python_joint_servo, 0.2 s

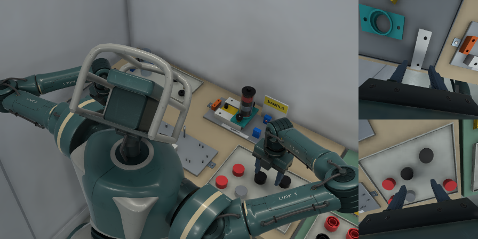R joints 115 40 -122 112 -77 69 -118, 418 -172 80, -1 0 -100, 3 -100 0, 62. L joints 115 106 -116 136 -96 93 -142, 259 397 70, 0 0 -100, 13 -99 0, 54. Torso joints 374. Base. Camera -383 -516 1192, 51 46 -72, 68 -74 1
right.servo_j([2.001, 0.702, -2.138, 1.954, -1.351, 1.207, -2.055])
right.gripper.move(0.062)
left.servo_j([2.006, 1.856, -2.024, 2.367, -1.684, 1.631, -2.474])
left.gripper.move(0.054)
torso.move(0.374)
base.move(0.000, 0.000, 0.000)

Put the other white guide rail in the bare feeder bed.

left.servo_j([1.992, 1.858, -2.032, 2.366, -1.703, 1.620, -2.504])
